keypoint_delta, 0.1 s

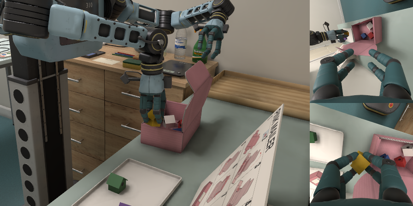R 18 392 821, 8 100 -3, 23 1 97, 8, tips 19 -13 129, 19 11 130, -19 16 129, -19 -10 130. L 202 263 1124, -32 64 -70, 42 75 51, 33, tips 18 24 131, 19 -25 131, -19 -24 131, -19 24 131. Base. Camera 1313, 2 39 92, 100 -5 0

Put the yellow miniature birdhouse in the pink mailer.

R521501580499499508501499491t500507497i500484492m500487495r500517491 L500500500i500500500m500500500r500500500 B500500500
